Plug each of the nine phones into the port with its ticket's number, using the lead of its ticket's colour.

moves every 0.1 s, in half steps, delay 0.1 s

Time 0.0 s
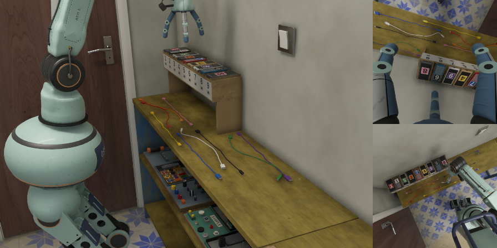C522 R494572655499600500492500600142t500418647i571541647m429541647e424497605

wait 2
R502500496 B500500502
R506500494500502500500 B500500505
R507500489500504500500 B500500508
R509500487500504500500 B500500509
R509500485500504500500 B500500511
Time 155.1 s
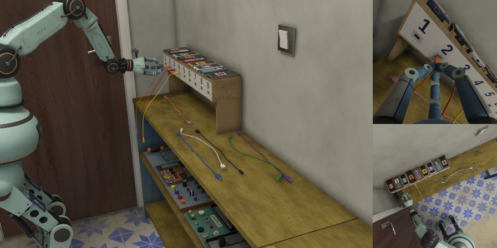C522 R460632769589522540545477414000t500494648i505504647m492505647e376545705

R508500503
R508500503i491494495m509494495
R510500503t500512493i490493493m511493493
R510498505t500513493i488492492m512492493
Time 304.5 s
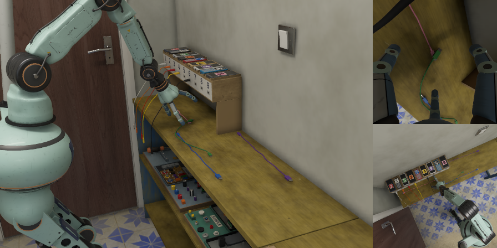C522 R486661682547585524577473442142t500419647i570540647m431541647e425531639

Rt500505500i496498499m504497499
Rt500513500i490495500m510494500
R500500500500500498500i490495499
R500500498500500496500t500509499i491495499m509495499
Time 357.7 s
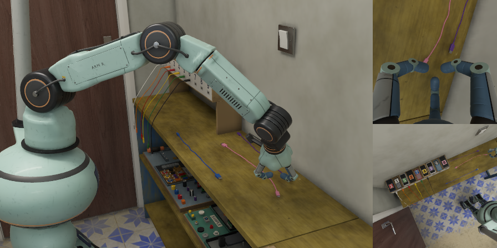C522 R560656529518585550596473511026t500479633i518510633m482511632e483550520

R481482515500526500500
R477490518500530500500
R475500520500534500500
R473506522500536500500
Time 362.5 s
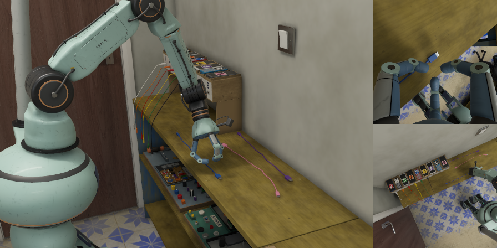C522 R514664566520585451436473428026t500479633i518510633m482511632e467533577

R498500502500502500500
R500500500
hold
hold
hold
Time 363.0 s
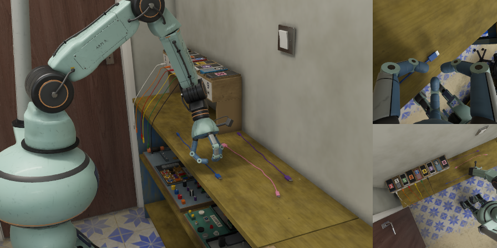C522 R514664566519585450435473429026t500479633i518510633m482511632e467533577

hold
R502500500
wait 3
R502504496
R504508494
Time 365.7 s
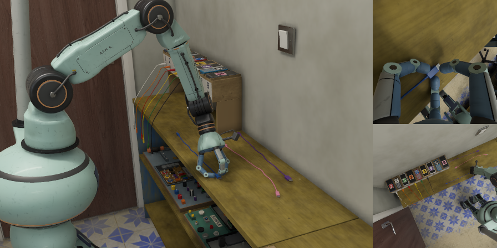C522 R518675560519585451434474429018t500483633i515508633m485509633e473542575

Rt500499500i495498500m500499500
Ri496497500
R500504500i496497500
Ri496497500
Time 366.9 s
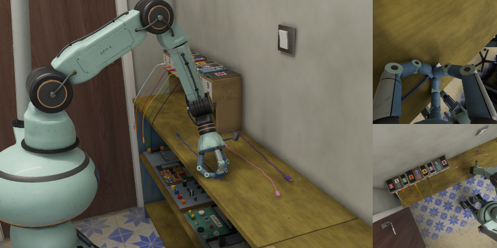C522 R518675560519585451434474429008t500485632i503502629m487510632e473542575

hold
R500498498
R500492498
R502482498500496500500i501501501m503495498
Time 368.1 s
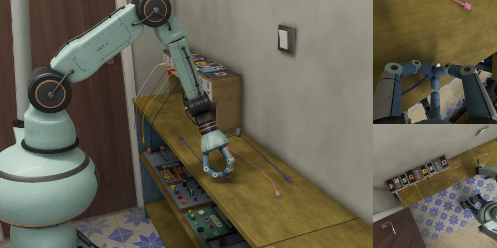C522 R526670551535585460463473411009t500484633i504503631m486509633e473535565

R522498472500468500500
R522500474500470498500
R520500475500470498500
R518500475500472500500
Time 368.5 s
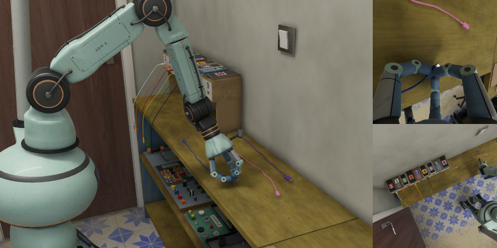C522 R531670546543585469485473405009t500484633i504503631m486509633e474534559

R518500477500474500500
R518500477500474500500
R519500479500474500500
R519500479500474500500
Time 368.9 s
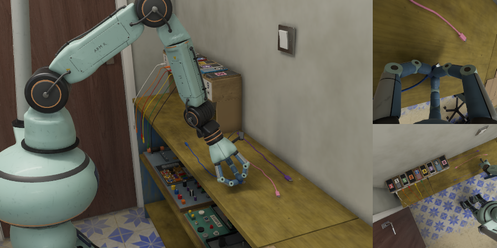C522 R535670541548585479504473404009t500484633i504503631m486509633e476534552

R517500479500476500500
R517500479500478500500
R517498481500478500500
R517498481500478500500
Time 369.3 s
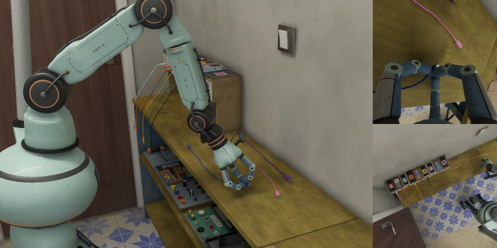C522 R539670536551585487521473406009t500484633i504503631m486508633e477534546

R515500481500478498500
R515500481500478500500
R517500483500480500500m503497497
R521500487500484500500
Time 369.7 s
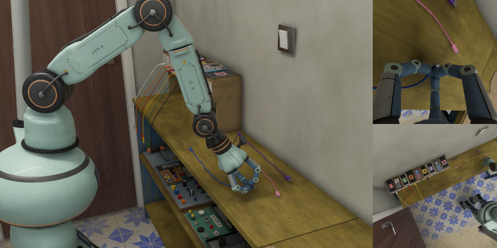C522 R542670533553585496536473410009t500484633i504503631m486508633e477535540

R525500490500488500500
R534498494500492500500
R536500498
R530500500
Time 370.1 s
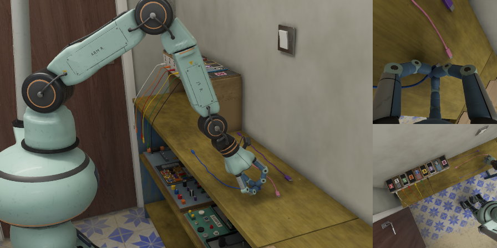C522 R548670531553585500542474413009t500484633i504503631m487509633e479537538

R522498501
hold
hold
hold
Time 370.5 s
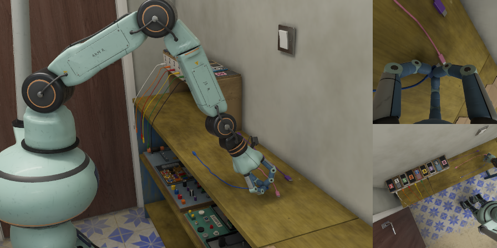C522 R552669531553585500543474413009t500484633i504503631m487509633e479538538

hold
R504502500500498500500
R508502499500496500500
R516504499500494500500
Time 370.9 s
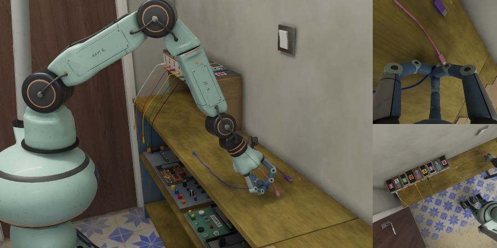C522 R553670531553585501543474414009t500484633i504503631m487509633e480539537

R522504499500492500500
R524504500500490500500
R524504500500490500500
R524506498500494500500
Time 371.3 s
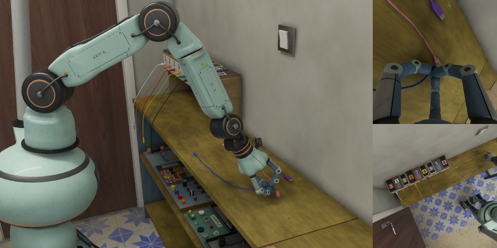C522 R557671531553585504549474417009t500484633i504503631m487509633e481542536

R522508499500496500500
R518508499
R514508501500498498500
R510504501
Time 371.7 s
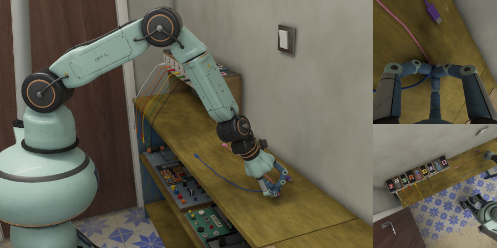C522 R562672531552585505551474418009t500484633i504503631m487509633e483545536

R508502501
hold
R500502500
hold
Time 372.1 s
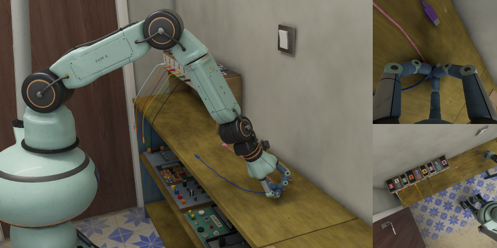C522 R563673531553585505551473418009t500484633i504503631m487509633e483546536

hold
Rt500502499m501497499
Rt500501500m500499500
Rt500499500i501501500m499501500
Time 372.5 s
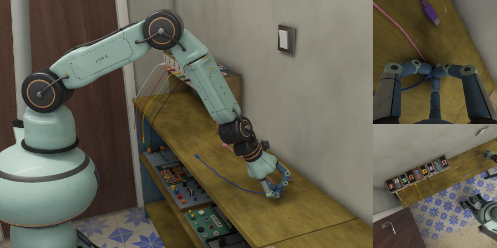C522 R563673531553585506551473418009t500484633i504503631m487509633e483546536

Rt500496500i503502500m497502500
Rt500494500i505503500m496503500
Rt500494500i513507501m494503500
Rt500497500m497501500
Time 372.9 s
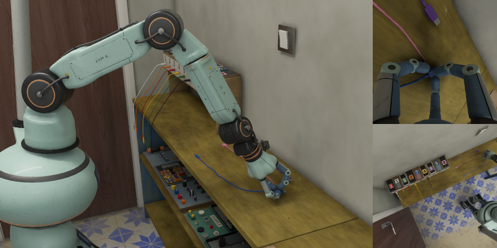C522 R563673531553585506551473418020t500478633i510506631m483511633e483546536

Ri509505502
Rt500501500
hold
hold
Ri501500500
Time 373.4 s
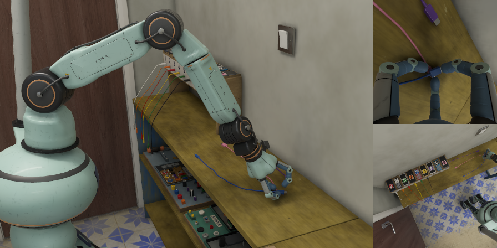C522 R563673531553585506551473418028t500478633i519511633m481512633e483546536

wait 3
R498496500
R498490500
R494478500
R492468499
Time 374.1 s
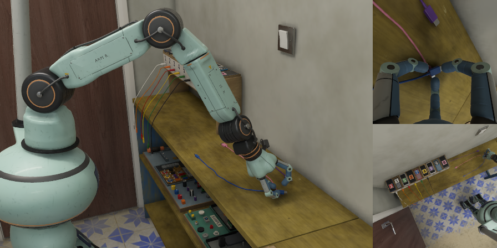C522 R562671531553585506551473418028t500478633i519511633m481512633e482544536

R490458499
R488458501
R492464501
R494476500
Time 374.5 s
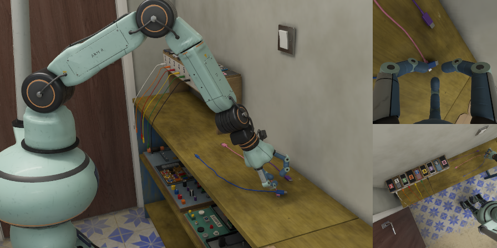C522 R560662531553584506551473418028t500478633i519511633m481512633e478537536

R498486500
hold
hold
hold
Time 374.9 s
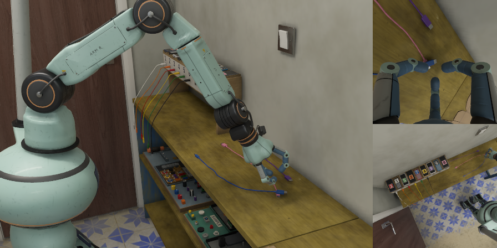C522 R560660531553585506551473418028t500478633i519511633m481512633e477535536

Rt500497502i502501502m498501502
Rt500485510i513507510m487507510
Rt500464516i532518516m468518516
Rt500455511i544526511m456525511
Rt500459503i538522503m462522503
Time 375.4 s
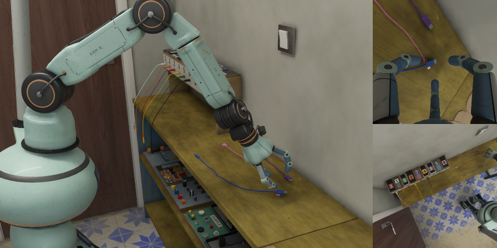C522 R560660531553585506551473418097t500444649i549528649m451528649e477535536

Rt500474498
hold
hold
hold
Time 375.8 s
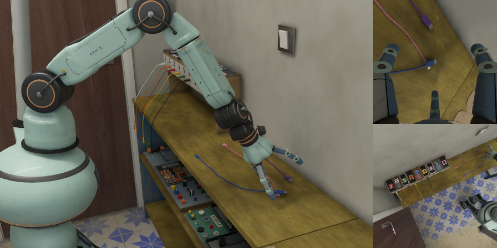C522 R560660531553585506551473418142t500418647i570540647m430541647e477535536

R498500500t500512500i490495500m510494500
R498500500502500500500
R496500498504500500500t500510499i491495499m508495499
R496500498506500498500t500506499i492495499m507495499
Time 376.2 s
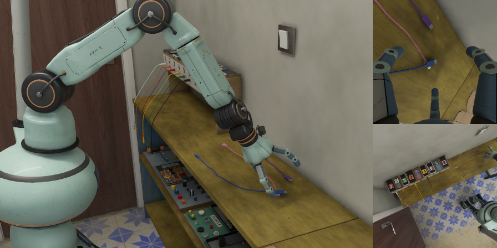C522 R559660531553584507551474418124t500430647i560535647m440535647e477535536

R494502498508500497500t500506499i491494499m508495499
R492502499508500497500t500506500i490494500m509495500
R490500499508502495500t500506500i489494500m510494500
R490500499508502493500t500507500i489494500m510494500
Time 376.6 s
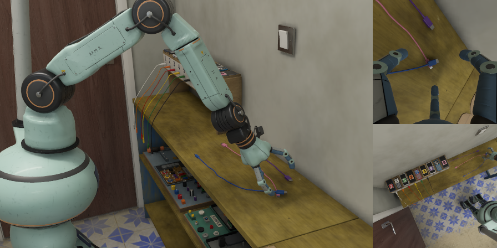C522 R558661531556582511550478416101t500438647i549528647m450529647e477535534

R492502499508500493500t500508500i490494500m510494500
R492502497508500493500t500508500i490494500m510494500
R490502499508502495500t500508500i490494500m510494500
R490500499506502494500t500508500i490494500m511494500
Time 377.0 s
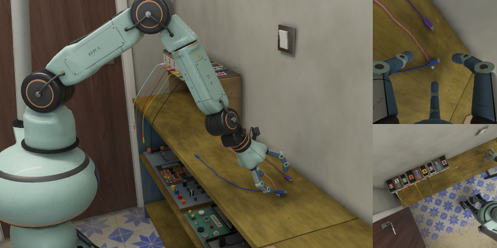C522 R556661530559579515548480415076t500448647i536521647m462521647e477535532

R492500499506502494500t500510500i490494500m511494500
R492500499506502494500t500512500i490494500m511494500
R490502499503502492500t500512500i490494500m511494500
R490502499503502492500t500512500i491495500m510494500
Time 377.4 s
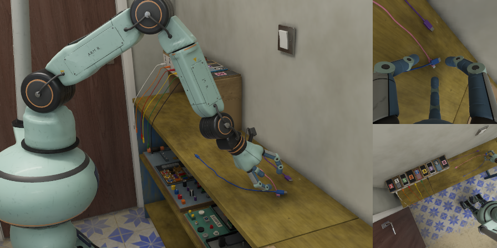C522 R554661530564575517546481413047t500462647i524514647m475514647e477535531

R492500499503502492500t500512500i495497500m505497500
R490502499503502492500t500512500i496498500m504498500
R490502499501504492500t500502499i496498498m505497498
R490502499499504492500t500510496i485491493m516491493
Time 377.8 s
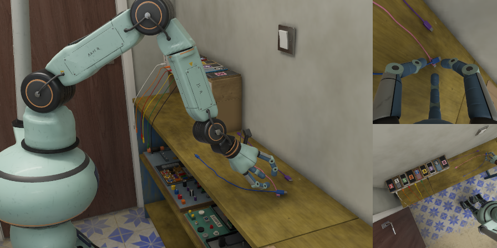C522 R552661530569571517543480412029t500475646i518510646m482510647e477535530

R492500501499502492500t500503499i497498499m503498499
R490502501499502492500t500511497i490494495m510494495
R490500501497504492500t500499502i507504503m492505503
R492500501497504492500t500500501i501501501m499501501
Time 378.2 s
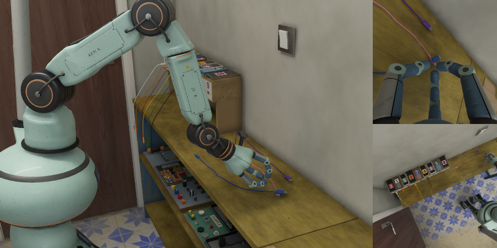C522 R550661530573567514539476411010t500482644i509505643m491505643e478536531

R492500501495504492500t500497503i508505504m492505504
R492502499495504492500t500499501m495503502
R490502499495504492500
R490502499493504492500
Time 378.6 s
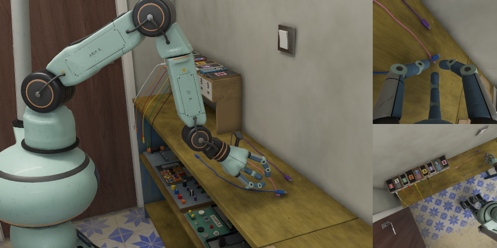C522 R548661529577563510535471411024t500480646i517510646m483510646e478537532

R490500499491502493500
R492500501491502491500
R492502501493504492500
R492504501494504494500
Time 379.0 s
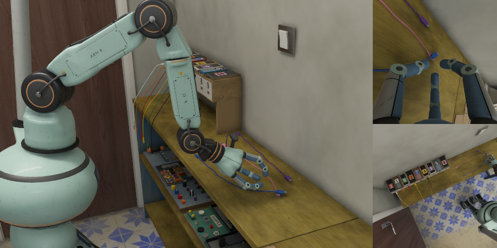C522 R547661529581559505531464412025t500480646i517510646m482510647e479538534

R494502498492502495500
R494504498494502494500
R496506500496502496500
R498506502
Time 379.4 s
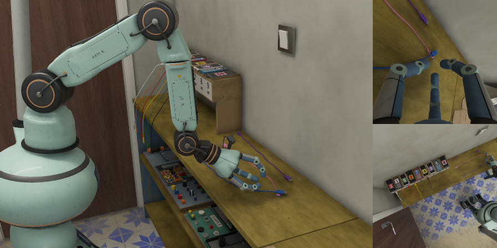C522 R545662529583556501529459413025t500479646i517510646m482510647e480540535

R500506500
R500508500
R500510500
R500508500
